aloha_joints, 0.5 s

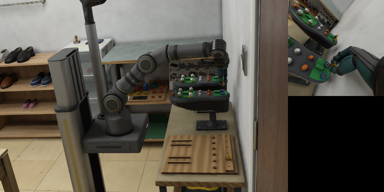R joints 4 38 -8 48 41 90 -82, 566 40 222, 0 0 -100, 28 96 0, 11, tips 13 26 105, 20 49 106, 5 51 106. Torso joints 405. Base. Camera 515 -1448 790, -20 90 -38, 98 17 -11
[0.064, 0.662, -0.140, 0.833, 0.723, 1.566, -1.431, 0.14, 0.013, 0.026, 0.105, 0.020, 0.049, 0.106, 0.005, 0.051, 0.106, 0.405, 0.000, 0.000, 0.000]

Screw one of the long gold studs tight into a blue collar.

[0.041, 0.646, -0.129, 0.909, 0.719, 1.513, -1.462, 0.00, 0.013, 0.035, 0.103, 0.019, 0.044, 0.105, 0.005, 0.046, 0.104, 0.405, 0.000, 0.000, 0.000]
